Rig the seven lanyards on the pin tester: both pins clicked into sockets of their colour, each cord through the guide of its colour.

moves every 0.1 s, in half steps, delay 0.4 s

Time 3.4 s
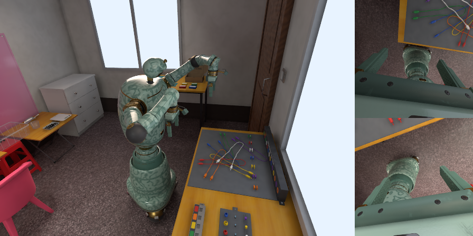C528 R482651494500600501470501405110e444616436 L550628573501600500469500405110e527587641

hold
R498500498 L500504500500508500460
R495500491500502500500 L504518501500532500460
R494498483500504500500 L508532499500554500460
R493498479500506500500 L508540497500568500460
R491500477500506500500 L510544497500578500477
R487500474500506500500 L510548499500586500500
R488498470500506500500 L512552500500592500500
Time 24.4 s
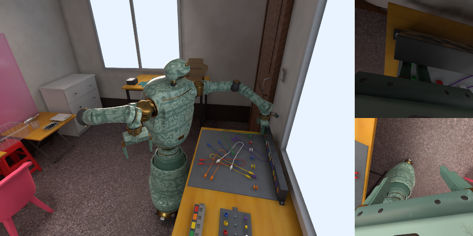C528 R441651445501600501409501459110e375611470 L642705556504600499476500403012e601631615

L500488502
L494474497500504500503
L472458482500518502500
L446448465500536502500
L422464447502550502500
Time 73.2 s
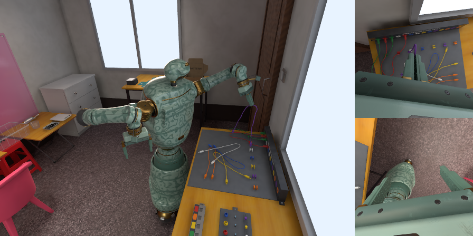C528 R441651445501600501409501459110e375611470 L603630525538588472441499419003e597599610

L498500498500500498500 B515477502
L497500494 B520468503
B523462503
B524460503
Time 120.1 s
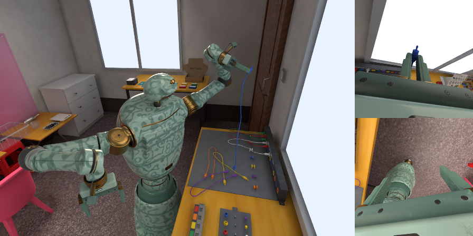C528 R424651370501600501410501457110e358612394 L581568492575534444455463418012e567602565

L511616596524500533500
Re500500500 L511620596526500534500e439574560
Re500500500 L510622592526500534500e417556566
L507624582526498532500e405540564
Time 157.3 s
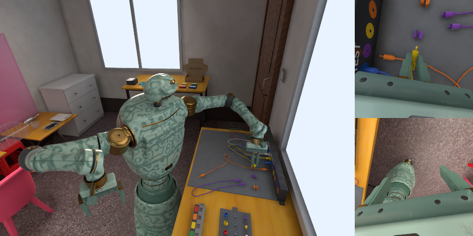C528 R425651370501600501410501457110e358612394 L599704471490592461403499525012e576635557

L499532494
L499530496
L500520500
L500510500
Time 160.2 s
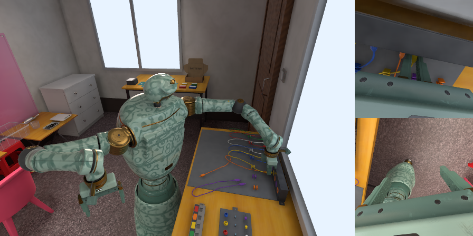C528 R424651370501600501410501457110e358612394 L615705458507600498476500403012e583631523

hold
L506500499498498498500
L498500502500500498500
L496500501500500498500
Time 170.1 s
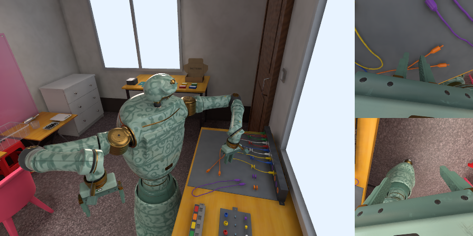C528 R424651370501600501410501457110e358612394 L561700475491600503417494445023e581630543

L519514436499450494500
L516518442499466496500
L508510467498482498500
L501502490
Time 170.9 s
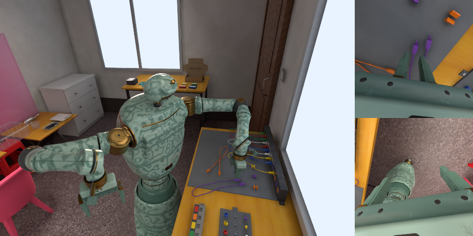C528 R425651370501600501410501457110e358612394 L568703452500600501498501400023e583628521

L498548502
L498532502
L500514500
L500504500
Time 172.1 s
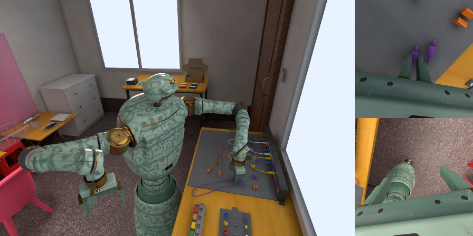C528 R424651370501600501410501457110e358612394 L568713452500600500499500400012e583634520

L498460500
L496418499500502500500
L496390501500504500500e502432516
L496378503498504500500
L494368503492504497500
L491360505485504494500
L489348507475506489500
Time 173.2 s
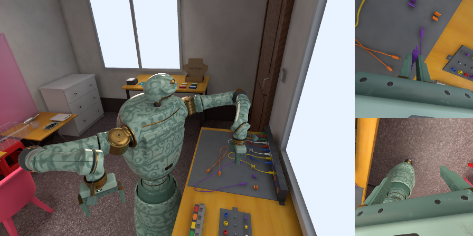C528 R425651370501600501410501457110e358612394 L566676453503600493495493400012e582614527

L487338506459508478500
L489330505460508481500
L489322505460508481500
L489312505460506481500
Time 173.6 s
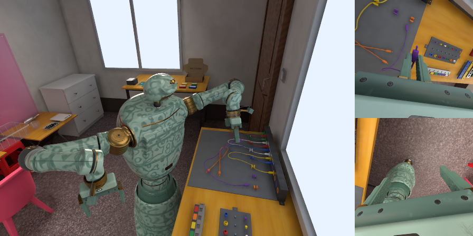C528 R424651370501600501410501457110e358612394 L563641454516592465487467407012e577603542

L489306505458506482500
L491308505458506480500e483462488
L493322505460506479500e487464478
L493348505464502479500e489468476
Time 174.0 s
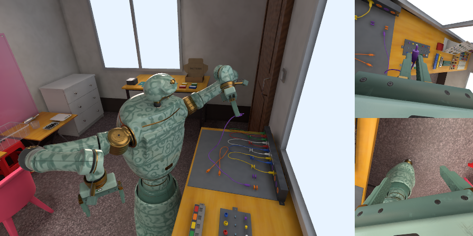C528 R424651370501600501410501457110e358612394 L561605456526575439474444421012e572596550

L493380505470498480500e494476471
L499424504479494479500e499490480
L508470501489490476500
L522518501504482470500
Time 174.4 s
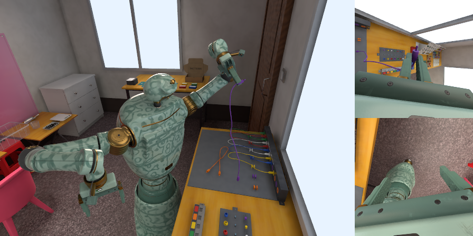C528 R424651370501600501410501457110e358612394 L559566457532550419462429441012e568587548

L536554499518474468500
L549578496529468468500
L551586495533468468500
L543580496530472474500
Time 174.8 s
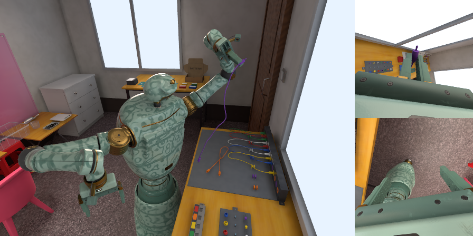C528 R424651370501600501410501457110e358612394 L558549457541532415453427450012e567584544

L532566500523478481500
L518544504515488490500
L505528507508494499500
L501518508505498505500
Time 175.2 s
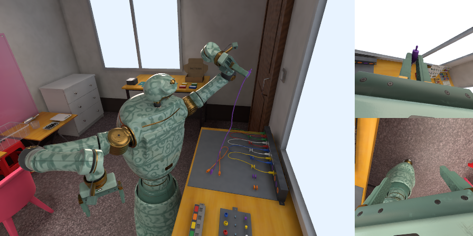C528 R424651370501600501410501457110e358612394 L568564457566532432450451429012e568585544

L501512508505500507500
L503510508507500509500
L501512508507502511500
L501514510507502511500
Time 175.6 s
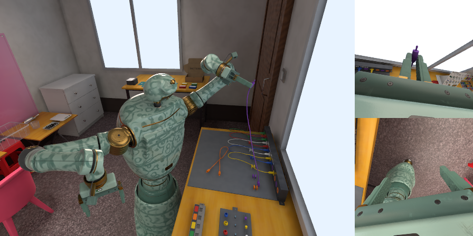C528 R425651370501600501410501457110e358612394 L573575457575534444455464418012e569586543

L504520515506500513500
L504534527510502517500
L506550543511504522500
L509574572514504530500
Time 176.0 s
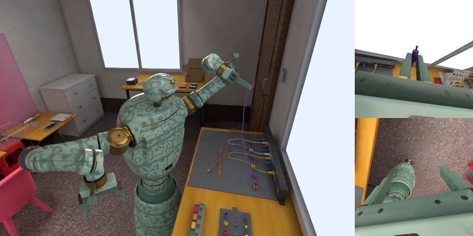C528 R424651370501600501410501457110e358612394 L573577459573541445457465417012e569586544

L509594596517504539500
L509612610518506545500
L509624616520508549500
L507632610522508547500
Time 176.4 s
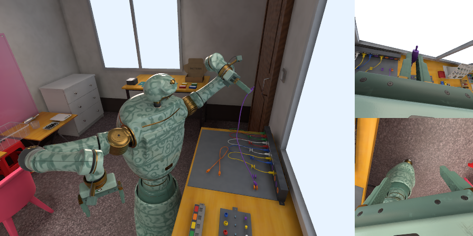C528 R424651370501600501410501457110e358612394 L574585464566553447460466415012e569590550

L505636600522508545500
L502632573519506537500
L502628545518504529500
L511626508519502521500
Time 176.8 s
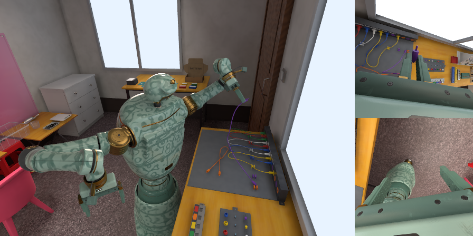C528 R424651370501600501410501457110e358612394 L576605483547573451466465413012e567610569

L526622471520500513500
L545624437523498507500
L562628417526498503500
L573628405526500501500e582454384
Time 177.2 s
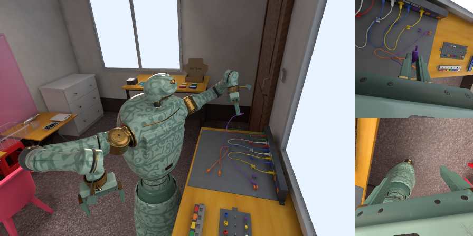C528 R424651370501600501410501457110e358612394 L578637503518591463472468409012e558629582

L579624404524500501500e577462361
L580614412520500499500
L577604426516500500500
L565590448510500501500
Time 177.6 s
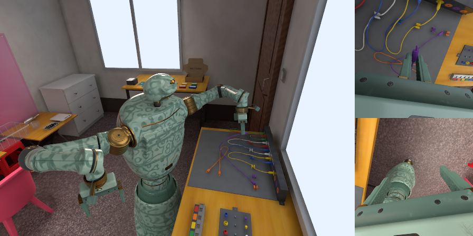C528 R424651370501600501410501457110e358612394 L587665491509597480475483405012e567624573

L554574471504500503500
L545560484501500504500
L534546488499500504500
L519524490
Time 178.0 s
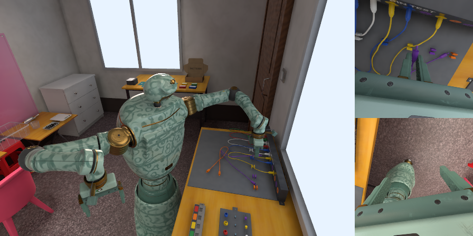C528 R425651370501600501410501457110e358612394 L603690473506600497475498403012e580620544

hold
hold
hold
L500500500
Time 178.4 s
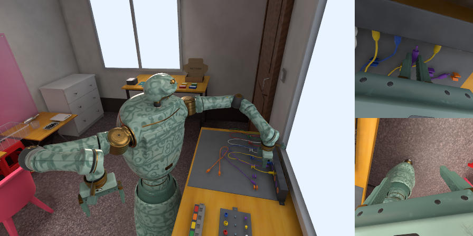C528 R425651370501600501410501457110e358612394 L613705469502600499475500403012e583627533

L500500500
hold
hold
hold
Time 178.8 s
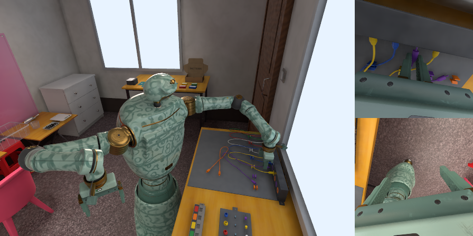C528 R424651370501600501410501457110e358612394 L614705469503600499475499403012e583627532

hold
L504496499502500502500
L510496497503500504500
L515498496
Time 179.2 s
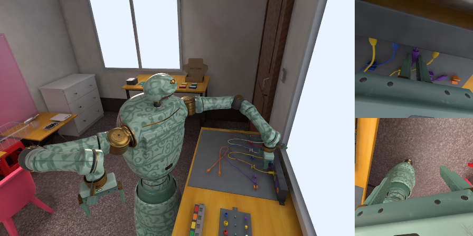C528 R424651370501600501410501457110e358612394 L614705468503600499475499403012e583627532

L514500498
L517498496498500498500
L519498494
L523498493499500496500
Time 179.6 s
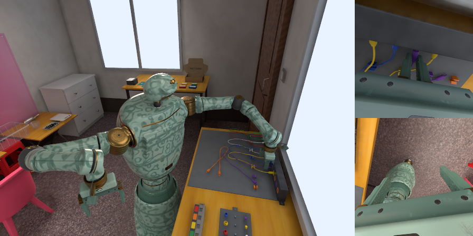C528 R424651370501600501410501457110e358612394 L615705468501600500475500403012e583627530

L523498493499500492500
L519498494
hold
hold
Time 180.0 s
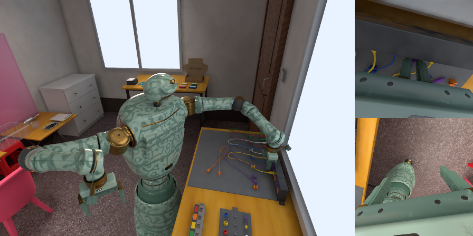C528 R424651370501600501410501457110e358612394 L618705467500600500475500403012e583628528

hold
L506498499498500498500
L498500500500500500500
L498500502
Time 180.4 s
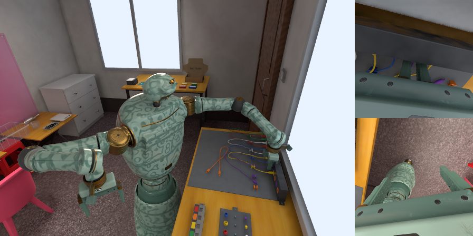C528 R424651370501600501410501457110e358612394 L619705467501600501475501403012e583629526

hold
L498500500
hold
L498500500500500500511
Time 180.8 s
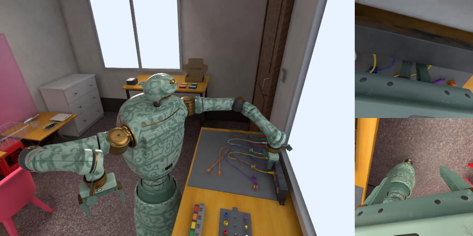C528 R424651370501600501410501457110e358612394 L619705467501600501475501403012e583628527

hold
hold
hold
L500496502
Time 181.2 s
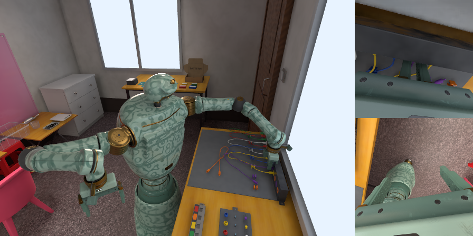C528 R425651370501600501410501457110e358612394 L619705467501600501475501403012e583628527

L500486502
L494474497500502500503
L474458482500510500500
L454450468500524502500
L445470460500554502500e500482488
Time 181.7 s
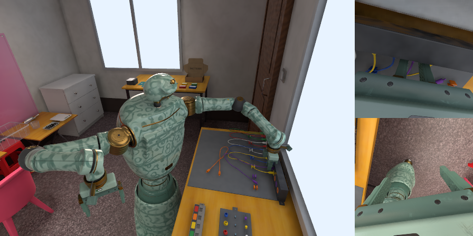C528 R424651370501600501410501457110e358612394 L619705467501600501475501403023e583628527

L441500458500580502500
L441518456500588502500
L441524456500578502500
L438524453500552502500
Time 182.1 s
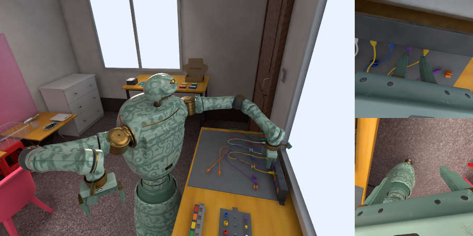C528 R424651370501600501410501457110e358612394 L614697464501600501466501406026e583625528

L441522458500528500500
L463512475500512500500
hold
hold
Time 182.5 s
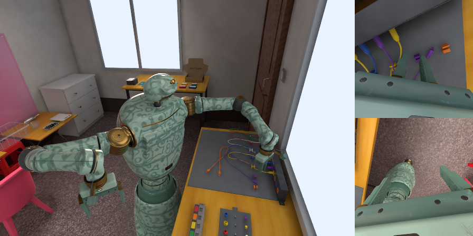C528 R425651370501600501410501457110e358612394 L601700454500600500419500441026e583626523

hold
L500526502500494500500
L497552504498490502500
L497550504
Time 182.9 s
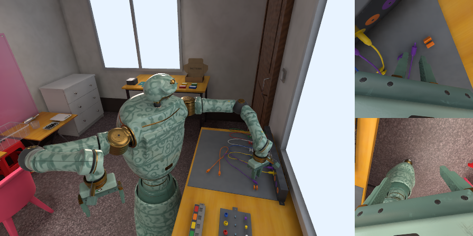C528 R424651370501600501410501457110e358612394 L593703448500600501412501453026e583628518

L500530502
L500512500
L498504502
hold
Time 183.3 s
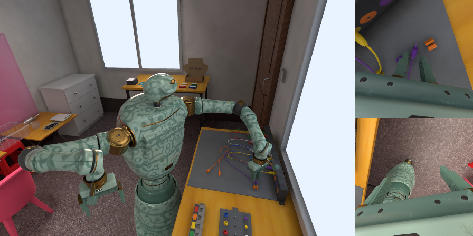C528 R424651370501600501410501457110e358612394 L593708448500600500414500449026e583631517

L500498502500500498474
L500498500
L500498500500500500500
hold
